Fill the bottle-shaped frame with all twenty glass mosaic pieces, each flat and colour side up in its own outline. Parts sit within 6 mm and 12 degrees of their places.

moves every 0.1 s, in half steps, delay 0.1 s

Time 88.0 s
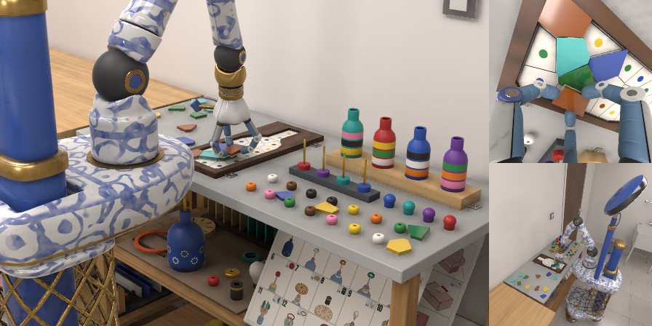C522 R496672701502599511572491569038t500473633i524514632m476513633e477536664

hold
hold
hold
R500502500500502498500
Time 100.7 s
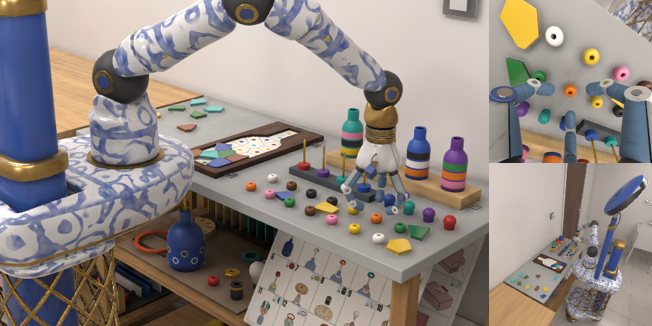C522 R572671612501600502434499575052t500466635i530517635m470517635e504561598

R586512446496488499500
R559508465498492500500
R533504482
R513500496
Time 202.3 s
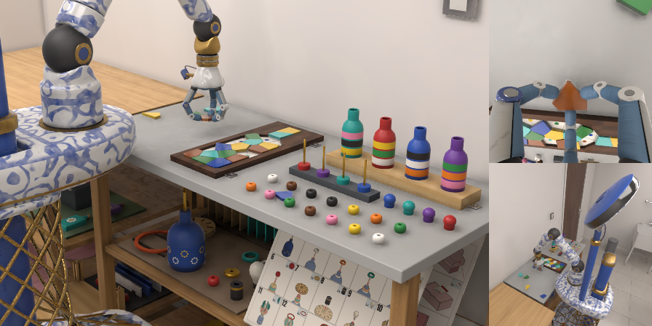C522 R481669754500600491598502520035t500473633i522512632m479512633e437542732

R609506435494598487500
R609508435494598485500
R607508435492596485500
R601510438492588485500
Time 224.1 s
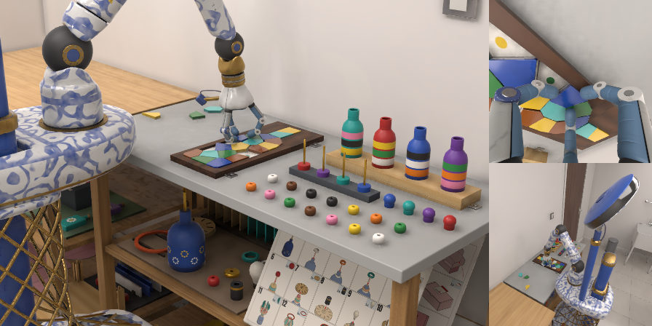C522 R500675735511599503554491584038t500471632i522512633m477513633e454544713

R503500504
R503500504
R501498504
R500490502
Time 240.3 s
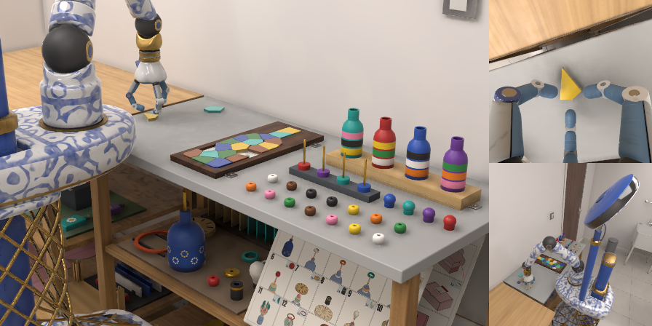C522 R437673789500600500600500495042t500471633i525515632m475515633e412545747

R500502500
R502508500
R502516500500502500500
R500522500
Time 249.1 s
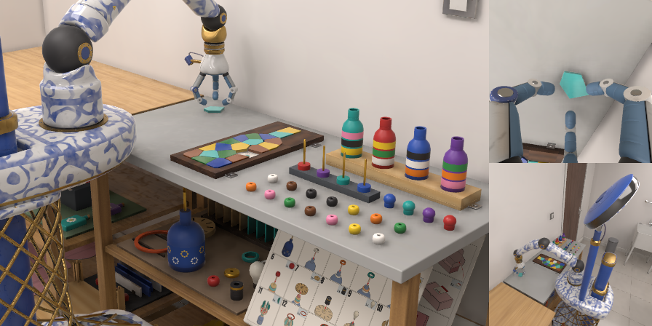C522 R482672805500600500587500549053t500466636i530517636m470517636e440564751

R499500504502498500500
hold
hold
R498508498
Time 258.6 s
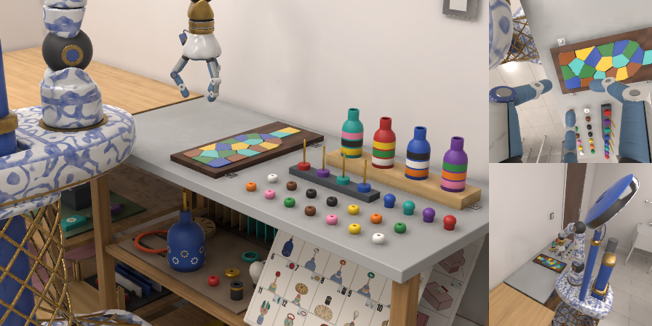C522 R477635702500600501600500504064t500460642i535520641m466520642e414521691

done
